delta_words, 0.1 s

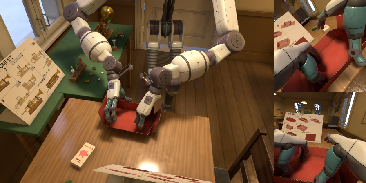R -59 783 669, 39 83 -40, -35 -27 -90, 119, tips 21 -45 130, 30 160 130, 6 160 131. L 44 829 653, 0 100 0, 48 0 88, 51, tips 21 -22 153, 30 -93 154, 6 -94 154. Camera 1591, 1 69 72, 100 -1 0

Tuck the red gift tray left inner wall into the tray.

R right 5 down 12 near 8 tipaway 8 ccw 4 tipright 2t500500500m500500501 L right 2 down 13 away 2 tipaway 0 open 2t502500500i500497500m500499500
